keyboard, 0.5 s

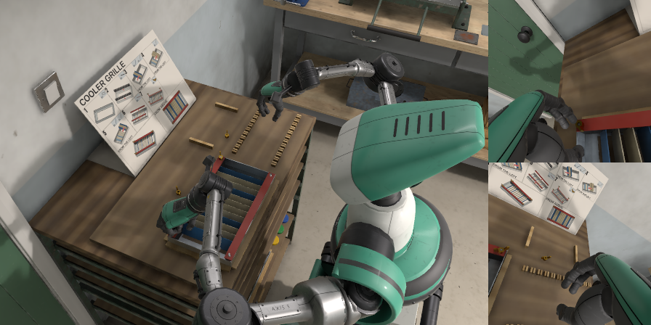R 89 888 971, 1 100 0, -72 1 70, 22, tips 15 28 125, 24 65 125, 6 65 125, -10 40 66, -22 39 60. L -161 983 628, 1 100 0, 100 -1 3, 32, tips 15 -23 124, 24 -70 125, 6 -70 125, -10 -40 66, -21 -39 59. Base. Camera 1080, 1 75 66, 100 -1 0

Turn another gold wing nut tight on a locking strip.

R> x1 L> a11 f19 w13 q8 x1
